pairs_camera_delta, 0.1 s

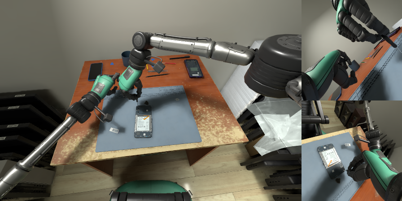R -62 -16 526, 18 52 83, -83 54 -16, 0, tips 16 37 124, 21 49 122, 4 49 120, -9 33 67, -19 34 62. L -159 -82 606, 24 -20 95, -37 89 28, 10, tips 17 -29 107, 18 -65 108, 7 -44 74, -10 -41 65, -21 -40 59. Base. Head 0 44. Camera 1258, 0 -60 -80

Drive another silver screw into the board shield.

R: position x=+1 y=+0 z=+0 rotation rx=+0.0 ry=-10.9 rz=-14.5 thumb thumb_x=+1 thumb_y=+8 thumb_z=-2 index index_x=+0 index_y=-3 index_z=-1 middle middle_x=+1 middle_y=-3 middle_z=-1 ring ring_x=+0 ring_y=-1 ring_z=+1 little little_x=+0 little_y=+0 little_z=+0 | L: position x=+0 y=+0 z=+0 rotation rx=-0.1 ry=+0.0 rz=+0.0 grip=-1 index index_x=+0 index_y=+0 index_z=+0 middle middle_x=+0 middle_y=+0 middle_z=+0 ring ring_x=+0 ring_y=+0 ring_z=+0 little little_x=+0 little_y=+0 little_z=+0 | base forward=+0 left=+0 turn_left=+0.0 | head pan=+0.1 tilt=+0.0
